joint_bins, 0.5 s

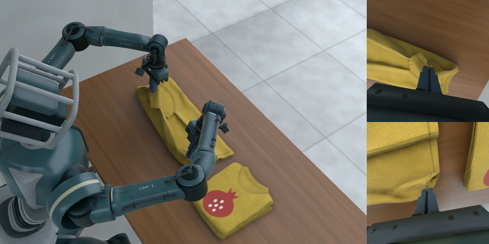R joints 100 27 -103 73 118 -100 48, 480 -152 871, -38 2 -92, -4 -100 0, 3. L joints 106 29 -98 78 -71 97 -129, 509 146 931, -12 0 -99, -3 100 0, 4. Torso joints 267. Base. Camera -72 -831 2132, 38 50 -78, 83 -56 4

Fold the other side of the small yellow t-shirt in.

113 103 127 72 133 107 100 11 109 96 125 61 119 131 68 9 128 128 128 128
